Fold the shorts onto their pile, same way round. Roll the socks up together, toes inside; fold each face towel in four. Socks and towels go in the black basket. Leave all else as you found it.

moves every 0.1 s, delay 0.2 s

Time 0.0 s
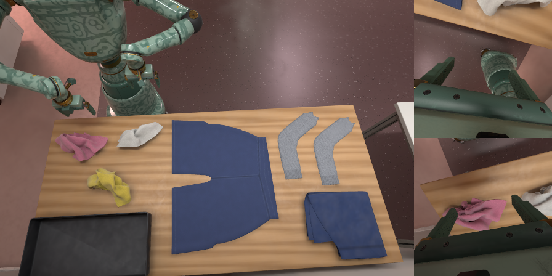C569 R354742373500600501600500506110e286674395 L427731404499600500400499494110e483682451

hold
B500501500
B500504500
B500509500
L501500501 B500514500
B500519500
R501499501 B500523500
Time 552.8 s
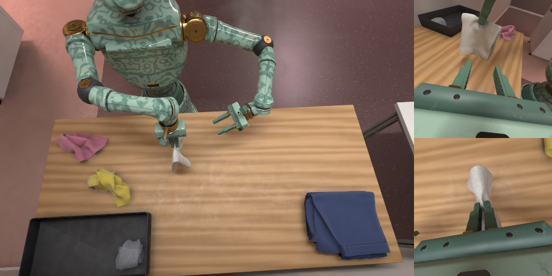C569 R467726329503597475401500488008e396679364 L508729350412533467466504594045e562706441

Le496511501
hold
hold
hold
B503497503
B507493507
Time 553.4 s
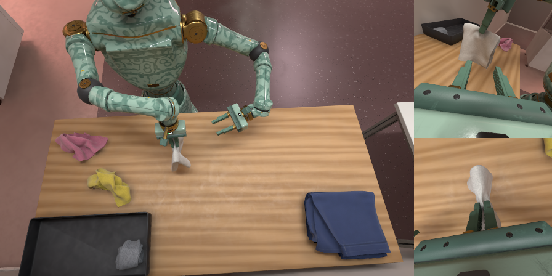C569 R467726329503597475401500488008e396679364 L507728349409521464463500593045e560716442

B510489512
B514486516
B518482520
B520479523
B522477526
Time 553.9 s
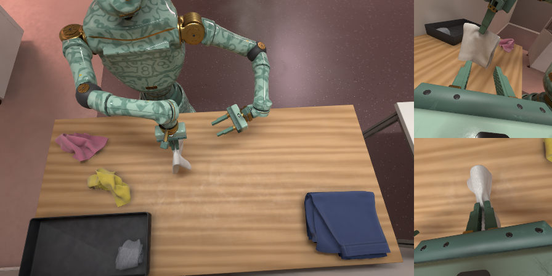C569 R468726326504597475401500485008e395679358 L507728348410521461460500592045e556716441

B525475528
B526475529
B526475529
B525475528
B523476526
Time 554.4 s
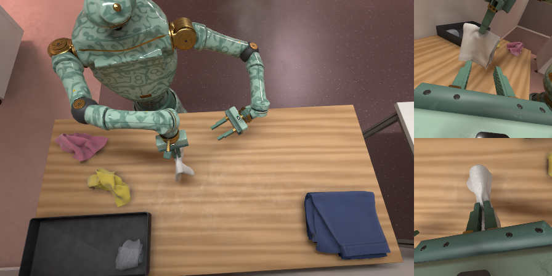C569 R470726317507597476403500476008e395679342 L507728342414521453452500587045e547716441

R499499501499500500500 B522477525
B519480522
B516484518
B513488514
R501499502 B509491510
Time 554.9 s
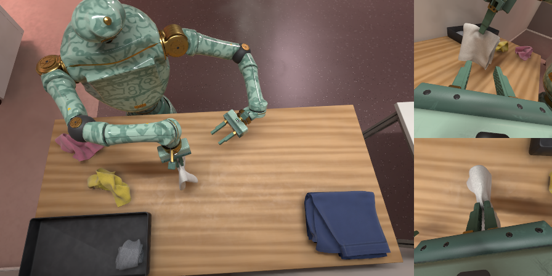C569 R473726309508597476406500467008e396679326 L507728337419521445444500583045e538716439

B504495505
hold
hold
hold
hold
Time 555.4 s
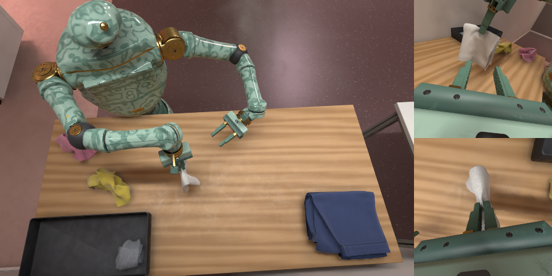C569 R474726306509597476407500464008e397679321 L508728335421521442441500581045e535716438

hold
hold
hold
hold
hold
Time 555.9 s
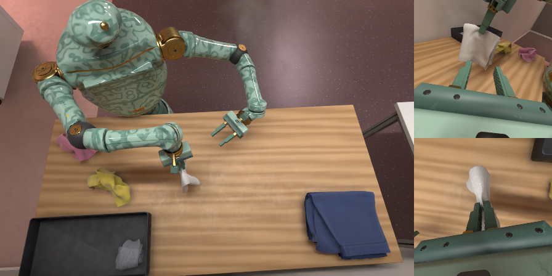C569 R475726306509597476407500464008e397679321 L508728335421521442441500581045e535716438

hold
hold
hold
hold
hold
